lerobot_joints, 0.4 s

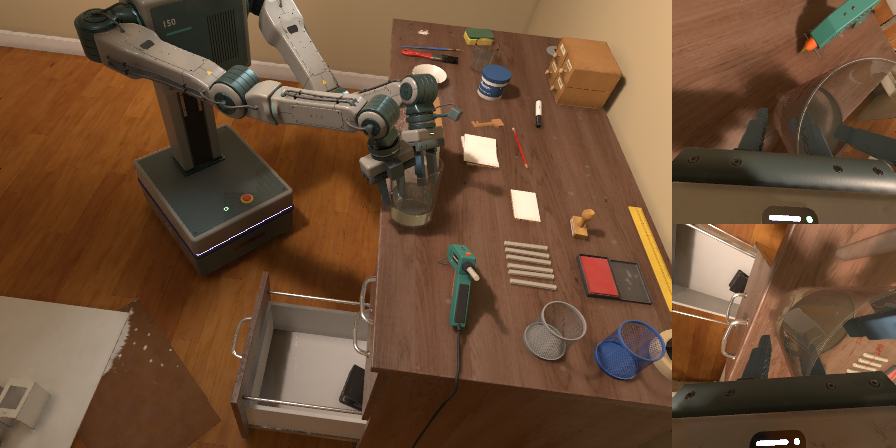R joints 85 -24 20 -1 -87 38, 829 93 814, 29 14 -95, 22 95 21, 30. L joints 58 1 73 15 -93 -166, 836 196 813, 60 -25 -76, 4 -94 33, 37. Torso joints 444. Camera 1277 -506 1583, -46 44 -77, 62 78 7
{"right_j1.pos": 85.2, "right_j2.pos": -23.7, "right_j3.pos": 19.8, "right_j4.pos": -1.0, "right_j5.pos": -86.6, "right_j6.pos": 37.7, "right_grip.pos": 27, "left_j1.pos": 58.4, "left_j2.pos": 0.8, "left_j3.pos": 73.1, "left_j4.pos": 15.0, "left_j5.pos": -93.1, "left_j6.pos": -165.6, "left_grip.pos": 33, "t1.pos": 443.9}

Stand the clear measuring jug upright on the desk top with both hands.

{"right_j1.pos": 85.3, "right_j2.pos": -23.8, "right_j3.pos": 18.1, "right_j4.pos": -1.4, "right_j5.pos": -85.0, "right_j6.pos": 37.8, "right_grip.pos": 27, "left_j1.pos": 57.6, "left_j2.pos": 0.5, "left_j3.pos": 72.8, "left_j4.pos": 13.6, "left_j5.pos": -91.3, "left_j6.pos": -166.1, "left_grip.pos": 31, "t1.pos": 449.8}
